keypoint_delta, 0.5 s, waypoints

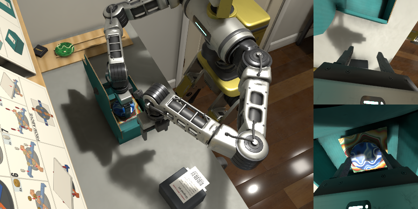R -124 997 668, 0 100 0, -48 0 88, 88. L 8 885 487, -1 100 0, 88 1 48, 70. Base. Camera 1037, 1 83 56, 100 -2 0

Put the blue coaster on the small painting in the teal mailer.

R500506500508500486492501514 L500500500 B500500500
